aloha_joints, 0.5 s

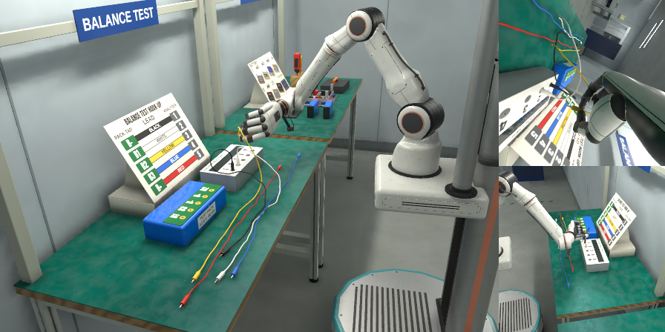R joints 28 31 110 61 90 110, 700 -39 193, 93 28 -25, -30 95 -3, 0, tips 25 53 154, 28 78 156, 9 64 89, -14 61 80, -31 59 72. Torso joints 511. Base. Camera 229 1411 756, 26 -87 -42, -96 -26 -5
[0.488, 0.547, 1.920, 1.062, 1.579, 1.923, 0.00, 0.025, 0.053, 0.154, 0.028, 0.078, 0.156, 0.009, 0.064, 0.089, -0.014, 0.061, 0.080, -0.031, 0.059, 0.072, 0.511, 0.000, 0.000, 0.000]

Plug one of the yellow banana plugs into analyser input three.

[0.506, 0.505, 2.035, 1.316, 1.459, 1.900, 0.00, 0.026, 0.067, 0.148, 0.029, 0.064, 0.149, 0.009, 0.064, 0.090, -0.014, 0.062, 0.079, -0.030, 0.059, 0.072, 0.511, 0.000, 0.000, 0.000]
